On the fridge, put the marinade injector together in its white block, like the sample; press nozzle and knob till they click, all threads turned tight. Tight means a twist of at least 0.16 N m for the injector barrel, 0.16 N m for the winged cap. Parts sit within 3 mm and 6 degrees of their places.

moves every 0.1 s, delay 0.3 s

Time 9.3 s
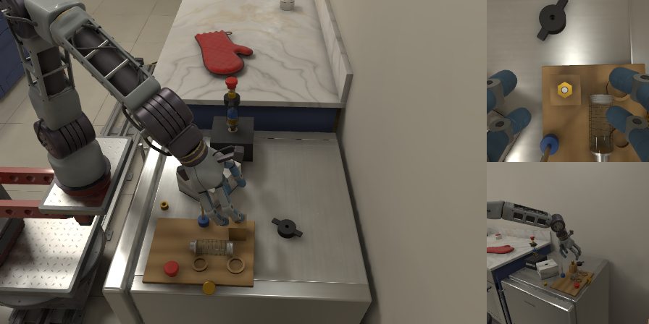C545 R491658373545590498495500400073t518452647i518541647m482541647r482459647e394577435

Rt500503500i500499500m500499500r500501500
hold
Rt500498501
hold
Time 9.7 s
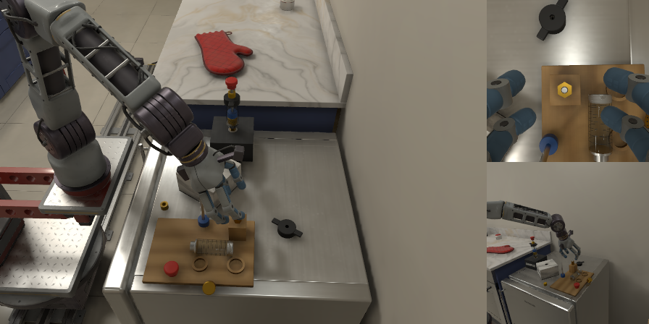C545 R491658374545589497495500400057t518460646i518533646m482533646r482467646e394577435

hold
R505507502501501500500t500501500i500499500m500499500r500501500
R509515503501502499500t500505500i500495500m500495500r500505500
R511520502t500508500i500492500m500492500r500508500
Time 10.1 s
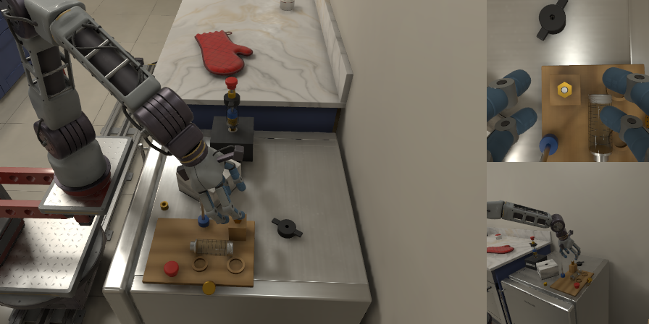C545 R491658374545589497495500400058t518463647i518537647m482537647r482463647e394577435

R510519500t500510500i500489500m500489500r500511500
R509517500t500511500i500488500m500488500r500512500
R507513500t500511500i500488500m500488500r500512500
R504507500t500511500i500488500m500488500r500512500
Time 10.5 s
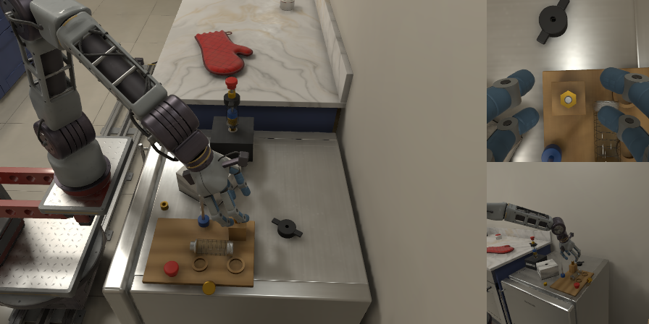C545 R494663374545589497493501400050t518467647i518533647m482533647r482467647e397578434

Rt500506500i500494500m500494500r500506500
Rt500506500i500494500m500494500r500506500
Rt500509497i500488496m500488496r500512496
Rt500502500i500498500m500498500r500502500
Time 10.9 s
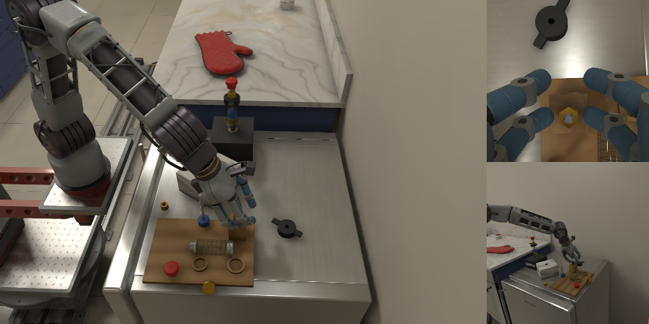C545 R497669374545589497493500400022t518481647i518519647m482519647r482481647e400580432

Rt500499500m500499500r500501500
hold
Rm500498499
Rr500502499
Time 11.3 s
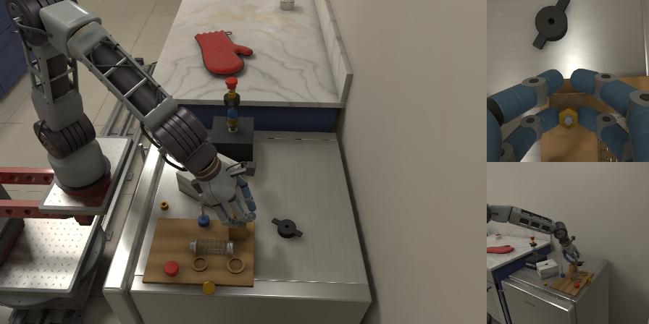C545 R497669374545589497493500400004t518489646i518510645m482514647r482486647e400580432

hold
R500498500m500497499r500503499
R500487500
R500474500r500503499
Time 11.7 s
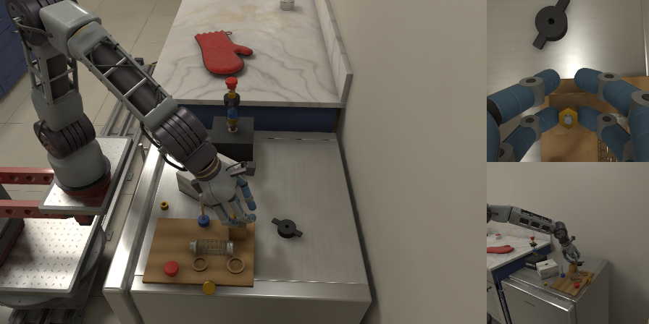C545 R497669374545589497493500400011t518487646i518513647m482515647r482485647e400580432

R499461502500502500500m500496499
R498456506500504500500r500504499
R492463519500510500500
R486477533500515500500
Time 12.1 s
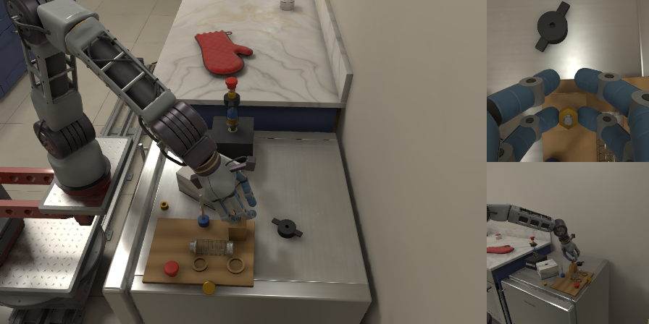C545 R497664374545589497493500400011t518487646i518513647m482515647r482485647e399579433

R481488543500517500500
R478496546500517500500m500495498r500504498
R476501547500517500500
R475503546500517501500r500505498
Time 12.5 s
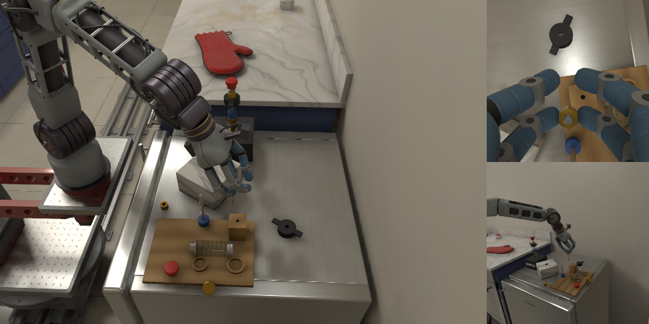C545 R494649382545589491480501402011t518487646i518513647m482515647r482486647e391575441

R476505541501515501500
R478507535501513500500
R483507527500510500500
R488506520500507500500m500495498
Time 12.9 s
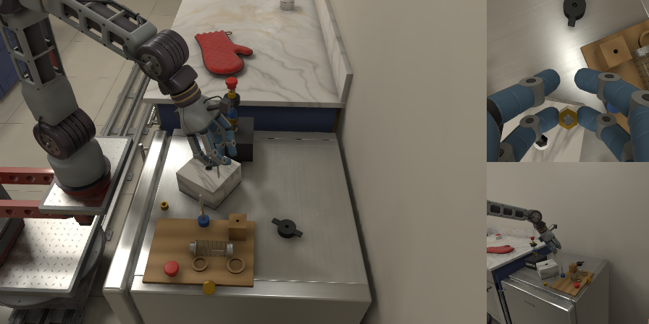C545 R484649401541589480456500410011t518487646i518513647m482514647r482486647e376572454

R494504510r500506498
R498502503
hold
Rm500494498
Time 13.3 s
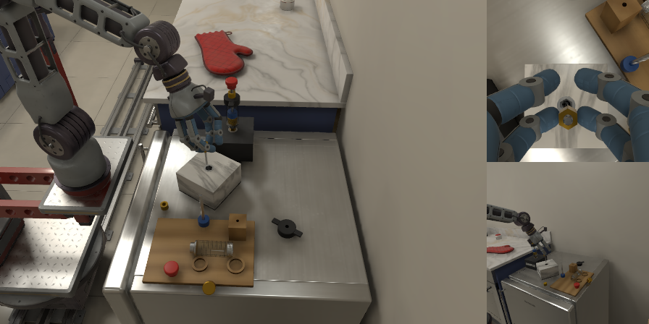C545 R477651413538589474443500418011t518487646i518513647m482514647r482486647e366572458

R501500499
R504503497
R507506496r500507498
R506508497
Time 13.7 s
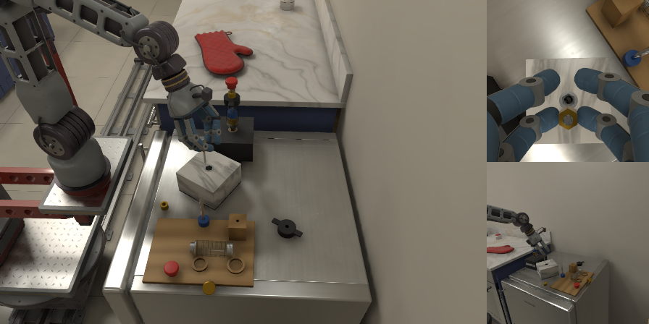C545 R476652414538589474443500418011t518487646i518513647m482514647r482486647e366572458

R502509498
R500511499
R500514500
R500517500m500493498r500507498
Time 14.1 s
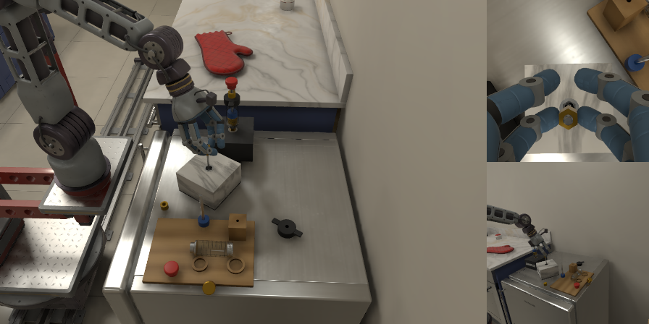C545 R478654413538589474443500418011t518487646i518513647m482514647r482486647e369572457

R500517500
R500511500
hold
hold
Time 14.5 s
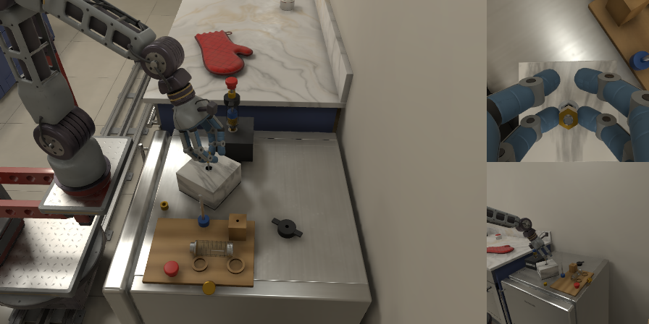C545 R478661412537589474443500418011t518487646i518513647m482514647r482486647e370572457

hold
R500500500t500496500i500504500m500497498r500503498
R500499500t500494500i500506500m500500498r500500498
Rm500500498
Rm500501499r500499498
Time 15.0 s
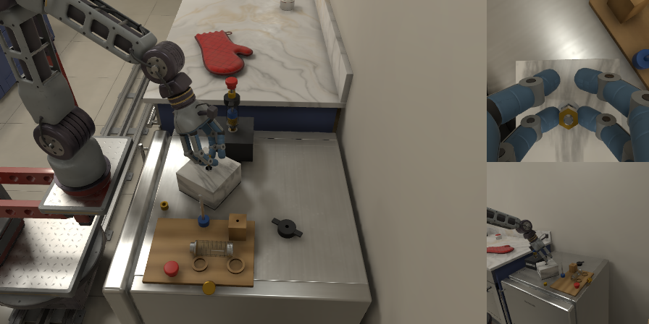C545 R478662413538589474443500418011t518486646i518514647m482514647r482486647e371572456

Rm500501500r500499499
R500498500m500502500r500498500
R500491501m500503501r500497501
R499485501r500497502
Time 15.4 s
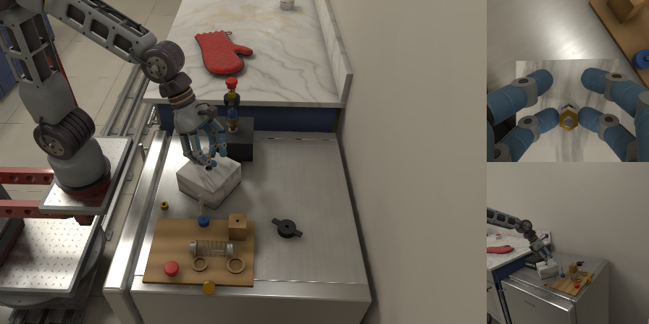C545 R478662413538589474443500418022t518481646i518519647m482516645r482485645e371572456

R499488500
hold
hold
hold
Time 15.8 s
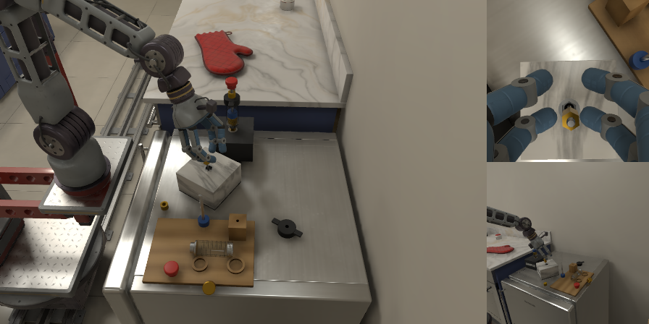C545 R478658413538589474443500418023t518481646i518519647m482518646r482482646e370572457

R497501501t500503500i500496500m500497500r500504500
R495502502t500505500i500494500m500496500r500505500
R496501502m500496500r500505500
Rt500505500i500494500m500496500r500506500
Rt500504500i500495500m500496500r500505500
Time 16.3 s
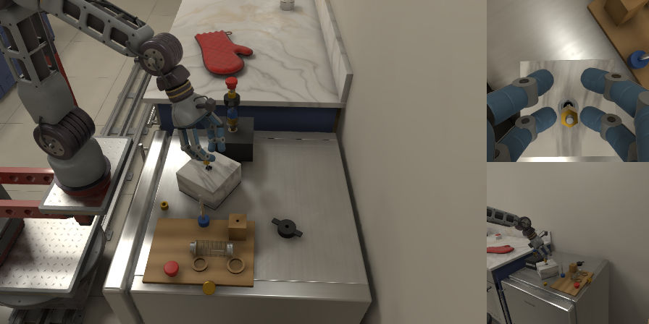C545 R477658413538589474443500418019t518482646i518518647m482517646r482483647e369572457

R500500500500501501500t500504500m500496500
Rt500503499i500494498m500495499r500506498
R501501500500500500500t500510495i500484492m500485493r500516492
R502504499t500516492i500476487m500476488r500525487
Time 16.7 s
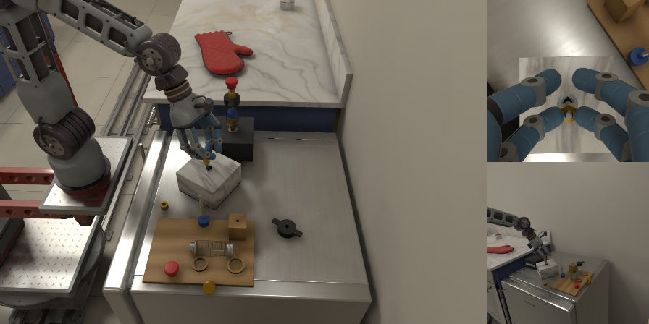C545 R477658413537589474443500418007t518488646i518511647m482513646r482489647e368572457

R504508498t500513494i500481490m500478489r500522488
R504512499t500506498i500491496m500487494r500514494
R503515499t500498501i500502501m500497499r500504499
R501516500
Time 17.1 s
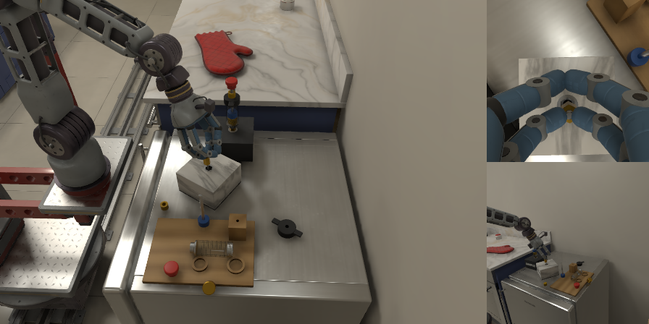C545 R477659413537589474442500418000t518493644i518504644m482510646r482491646e369572457

R500520500t500498500r500504499
R500521500t500501499i500497499m500493498r500507498
R500518499t500507496i500490495m500486494r500514494
R500514499t500513494i500482490m500478490r500522489
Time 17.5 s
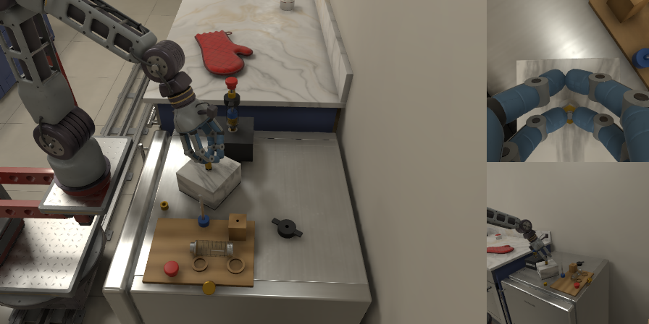C545 R478663413537589474442500418000t518491646i518506645m482511646r482491646e371572456

Rt500511495i500485492m500479491r500521490
Rt500503499i500495498m500489496r500511496
Rt500497501i500503501m500496499r500504499
Ri500503501r500503499
R500507499t500492501i500509502m500503501r500496501
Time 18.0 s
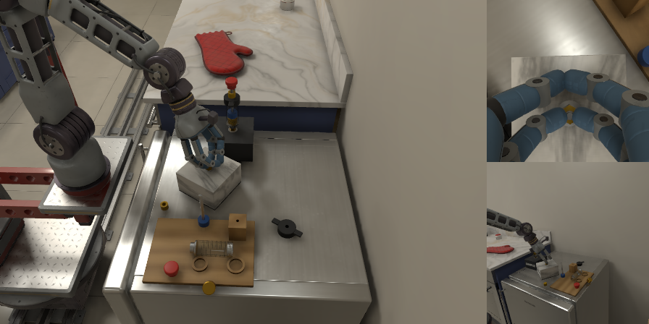C545 R478666413537589474442500418000t518492645i518504644m482511645r482491646e373572456

R500504500t500482502i500521503m500515502r500484502
R500501500t500476501i500527502m500523502r500475502
R500498499i500522500m500522501r500476501
Rm500512499r500486499
R500496500m500505499r500495499
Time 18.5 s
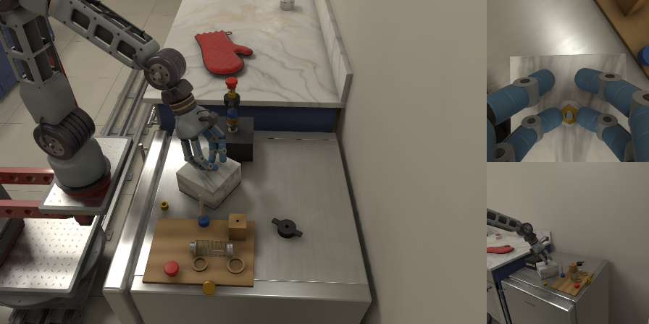C545 R478667413537589474442500418024t518478647i518518647m482519647r482483647e373572456

R500486500m500501500
R500473500500499499500
R500460498498498497500
R500452495495496495500t500501500i500499500
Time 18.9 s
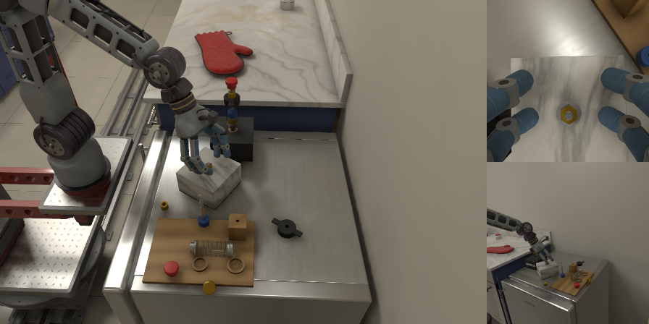C545 R478665413537589474442500418055t518465647i518535647m482535646r482465646e373572456

R501449489494494496500
R502451482493492499500
R503457472493491503500
R504466463494490507500
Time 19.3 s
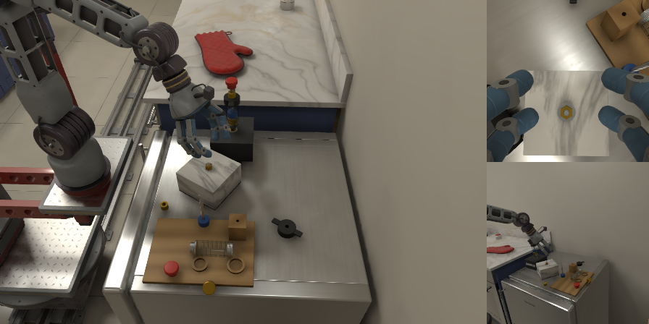C545 R479648411543586472446499416054t518465647i518535647m482535647r482465646e366572458

R504481457496490511500
R502494455497489513500
R501509455500489515500
R500520457502490515500
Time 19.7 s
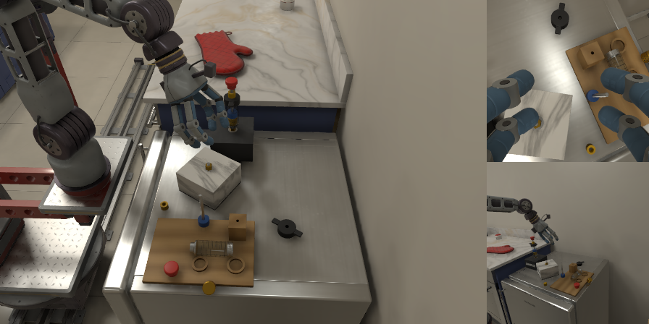C545 R480631398541586470459488410053t518465647i518535647m482535647r482465646e367572458

R500531460504491515500
R498536464506492514500
R498543468508492513500
R498546473508493512500
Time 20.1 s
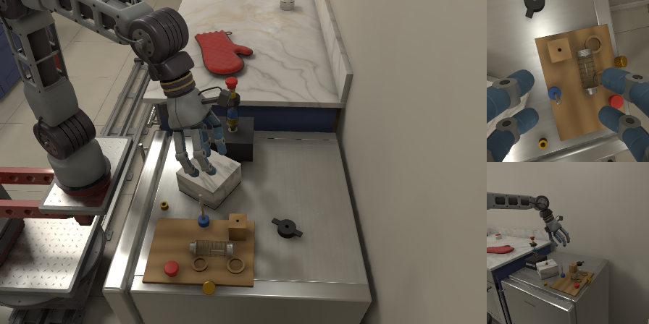C545 R479636380526594477476483404053t518465647i518535647m482535647r482465646e383573448

R499548478508495510500
R499546482508496509500
R500541486507497508500
R500533490505497506500
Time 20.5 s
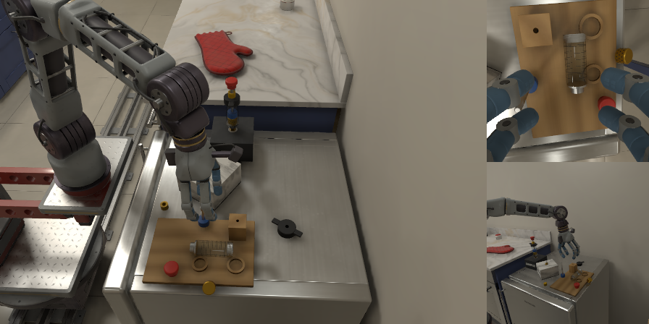C545 R478655367510599490490491401053t518465647i518535647m482535647r482465646e398578434

R500518496503499503500
R500506499
R500501500500500500500
hold
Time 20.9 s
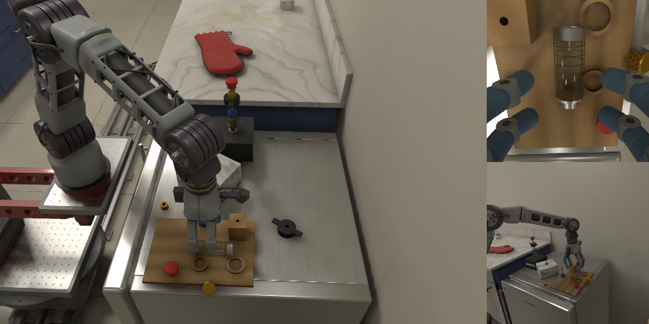C545 R477670362500600500495500400053t518465647i518535647m482535647r482465646e408585423

R500501500t500502500i500498500m500498500r500501500
R501508500499501500500t500503499i500495499m500495499r500504499
R501516499499502500500t500512498i500483497m500483497r500517497
R501522499t500501500i500499500m500499500r500502500
R501522498r500497501
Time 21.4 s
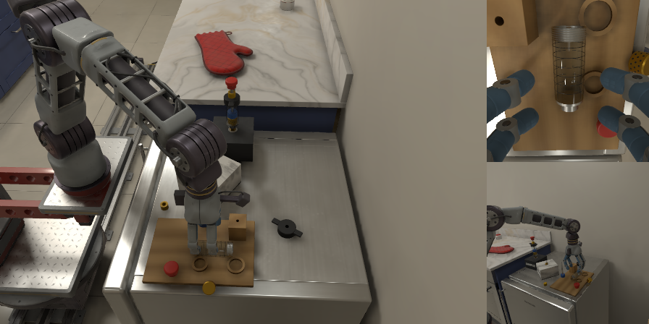C545 R478671362500600500494500400052t518466647i518534647m482534647r482466646e408586422

R500520499
R500515500
R500508500
hold
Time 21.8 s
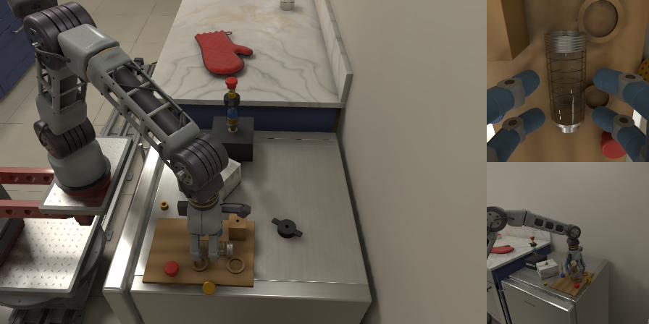C545 R478680362500600500493500400045t518469646i518530646m482530646r482470646e410587421

R500500500
hold
Rt500501500i500499500m500498500r500501500
Rt500505500i500495500m500495500r500505500
Rt500508500i500492500m500492500r500508500
Ri500494500m500495500r500510500
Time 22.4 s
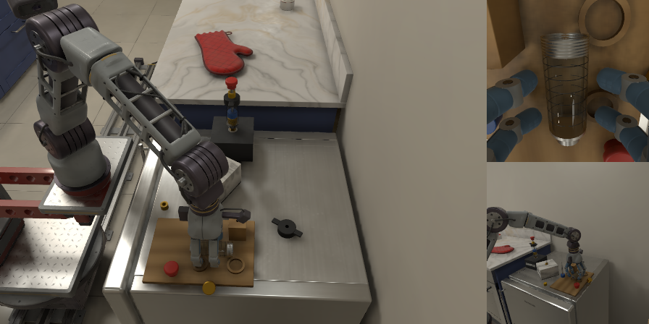C545 R478683362500600500493500400047t518468646i518532646m482532647r482468646e411588420

Rt500504500i500495500m500495500r500504500
Rt500504500i500496500m500496500r500504500
Rt500514495i500480493m500480493r500520493
Rt500527487i500462480m500462480r500538480
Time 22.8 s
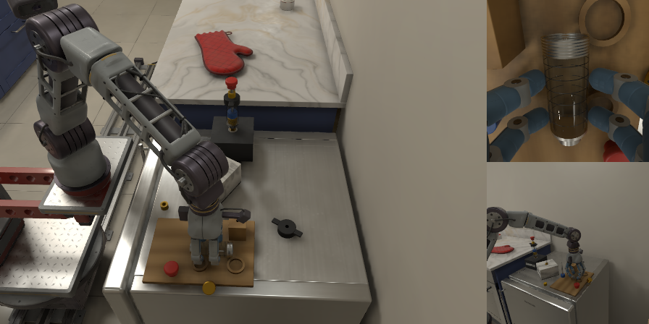C545 R478683362500600500493500400033t518475646i518525646m482525646r482476646e411588420

Rt500533482i500455472m500454472r500545472
Rt500529485i500458476m500458476r500541476
Rt500528487i500460478m500459478r500540478
Rt500527487m500460478r500539479
hold
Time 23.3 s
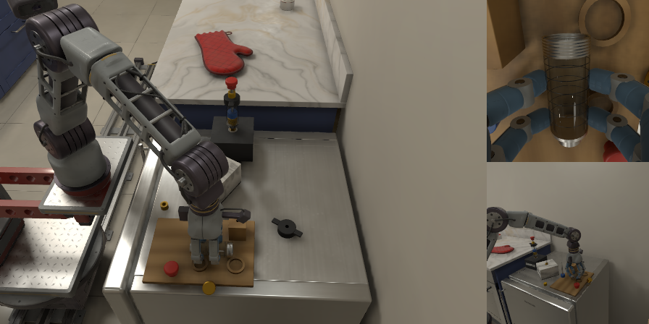C545 R478683362500600500493500400027t518479645i518522645m482522646r482479645e411588420

R500498500t500526488i500461479m500460479r500538480
R500487500500500499500
R500473501501499497500
R499459505503494493500
R499452510507488488500
R499450518511482483500
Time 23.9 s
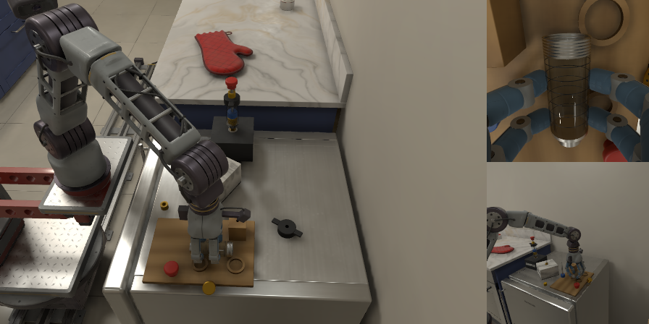C545 R478681362500600500493500400028t518479645i518522646m482522646r482479645e411587421

R499456526515477480500
R499465532516474477500
R499475535517473476500
R498483536517475475500
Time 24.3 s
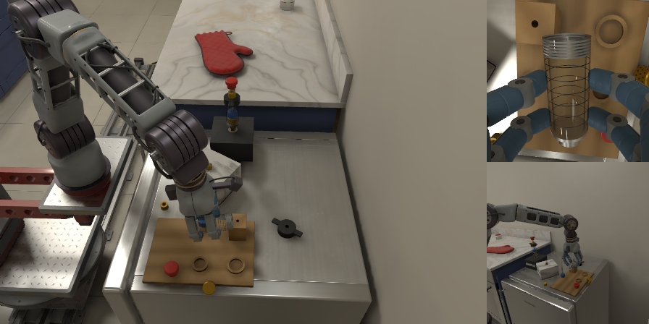C545 R478663366516598510509509401028t518479645i518522646m482522646r482479645e402582425

R497489537518477473500
R496495537519480471500
R496501537519482470500
R494506537520487469500
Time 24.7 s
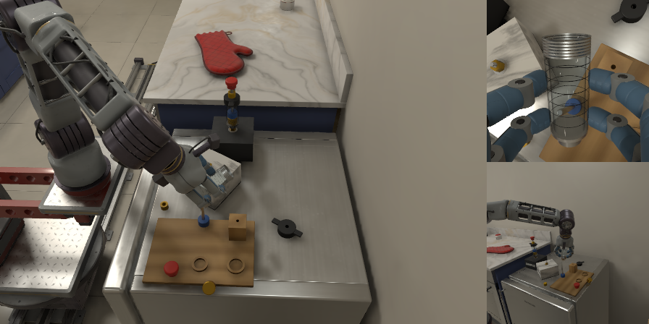C545 R479650382538583541550519415028t518479645i518522646m482522646r482479645e395580426

R493511537521492469500
R493515534520497472500
R494517530518500476500
R495517523515503483500
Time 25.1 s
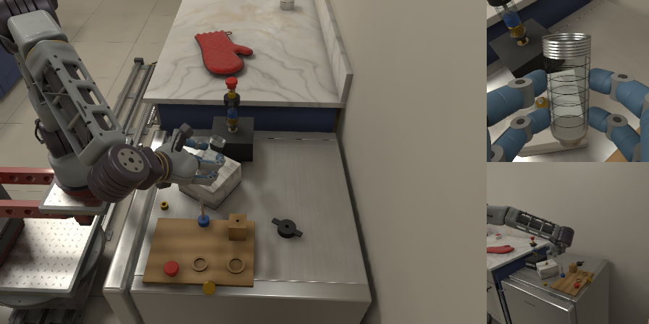C545 R477648398553548570576511436027t518479645i518522646m482522646r482479645e393580424

R497515517512503489500
R498509510507502494500
hold
hold
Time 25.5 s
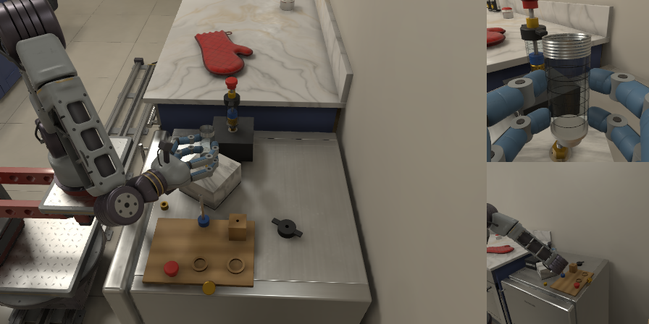C545 R475654411563508577578499437027t518479645i518522646m482522646r482479645e396583418

hold
R500505501
R499509501
R499509501
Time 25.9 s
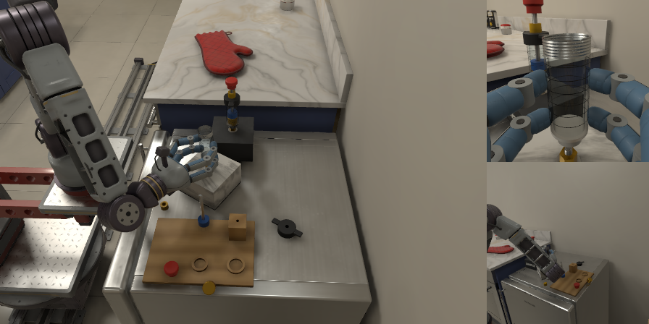C545 R475656414565500576576499435027t518479645i518522646m482522646r482479645e398584416

R499506500
R500505500
R500505500
hold
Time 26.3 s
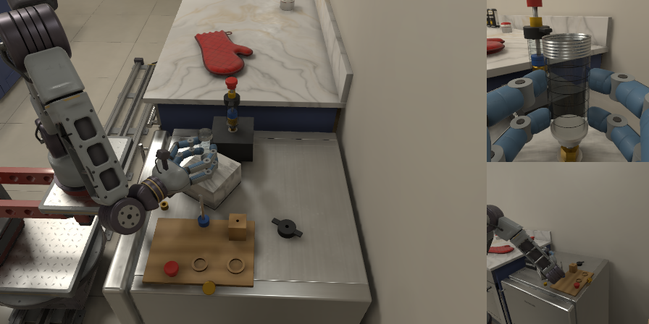C545 R475658414564500577576499436027t518479645i518522646m482522646r482479645e399585415

Rm500461479r500537480
hold
hold
R500500500
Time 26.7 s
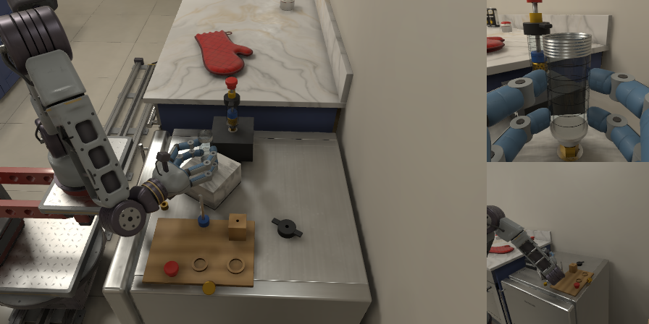C545 R474659414564500577577499436027t519479645i518522646m482522646r482479645e400586414

hold
hold
hold
R500500500
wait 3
R500501500500500500500t500518493i500471488m500471488r500528489
R500502500500500501500t500505499i500491498m500491498r500509498
Rt500499500i500500501m500500501r500500501
R501502501500500500500i500501500m500501500r500500499
R501502501500500499500t500500499r500500499
Rt500500499i500500499m500500499r500500499
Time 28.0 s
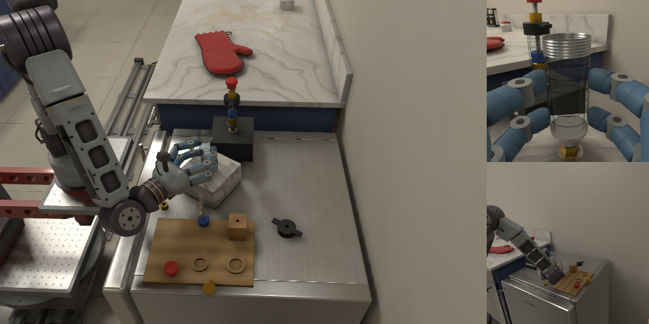C545 R474659414564500577577500436029t519478646i518523646m482523646r482478646e399586414

Rt500497500i500502499m500502499r500498500
R500500500498500501500t500494501i500506500m500506500r500494501
R500496500492500507500t500493501i500506500m500506500r500493501
R500491500484498513500t500496501
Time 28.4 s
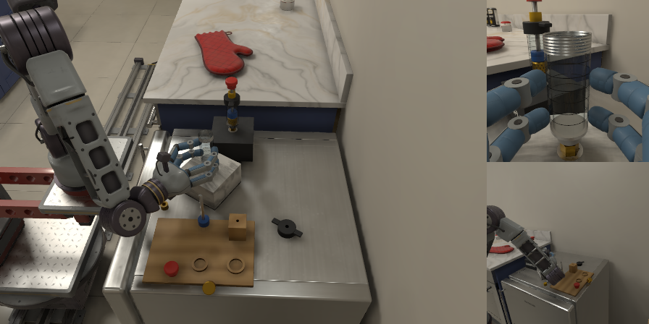C545 R475660414564500577577499436033t519476645i518525646m482525646r482476646e400586414

R502488500475488517500
R504487500469477519500r500499500
R505486500465470518500
R505485501463466514500i500500501m500500501
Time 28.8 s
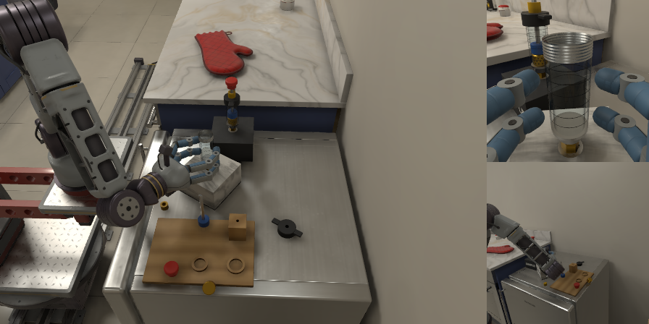C545 R475659414563515577577499437045t519470646i518530646m482530646r482470646e396582420

R505487502463463509500
R504489503464461504500
R503490504467459499500
R502490504470457494500
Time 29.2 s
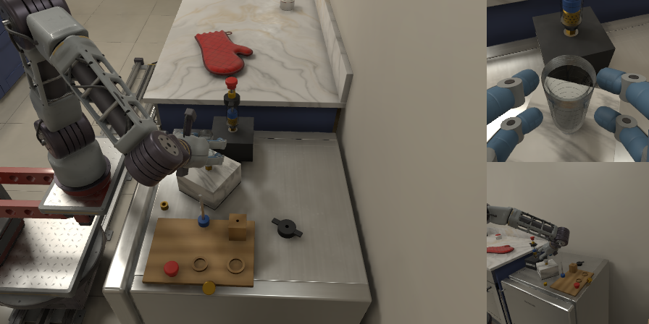C545 R475654414521564574596498474046t519469647i518531646m482531646r482469646e398580429

R501492504474455490500
R499493504479454488500
R499495503485452487500
R498496502489450487500
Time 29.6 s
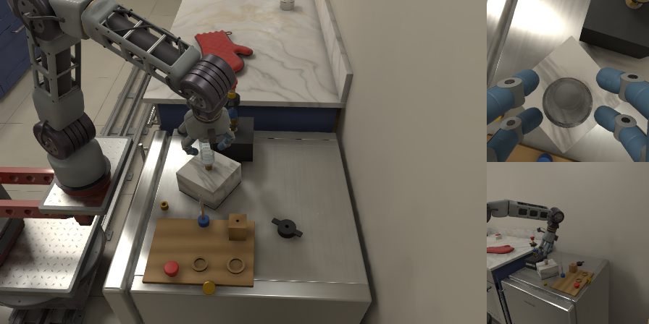C545 R476651414488593536594499534046t519469647i518531647m482531647r482469646e402579438

R499497501494449490500
R499498500497448493500
R500500500500447496500
R499499500500447498500
